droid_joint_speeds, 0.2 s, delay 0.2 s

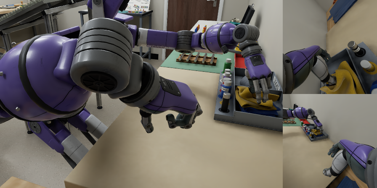R joints 142 82 -83 79 127 -88 -24, 465 -408 203, -13 33 -94, 82 57 9, 51, tips 15 14 124, 24 80 125, 6 80 125, -10 41 66. L joints 115 22 -62 65 83 -69 -42, 687 42 91, 28 4 -96, -26 96 -3, 63, tips 15 -8 125, 24 -86 125, 6 -86 125, -10 -40 66. Torso joints 303. Base. Camera 544 -778 455, -30 84 -45, 94 33 0

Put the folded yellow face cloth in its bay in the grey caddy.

[0.00, 0.00, 0.00, 0.00, 0.00, 0.00, 0.00, 0.47, 0.000, 0.000, 0.000, 0.000, 0.000, 0.000, 0.000, 0.000, 0.000, 0.000, 0.000, 0.000, -0.14, -0.01, 0.13, 0.06, 0.08, 0.20, -0.04, 0.35, 0.000, 0.000, 0.000, 0.000, 0.000, 0.000, 0.000, 0.000, 0.000, 0.000, 0.000, 0.000, 0.000, 0.000, 0.000, 0.00]
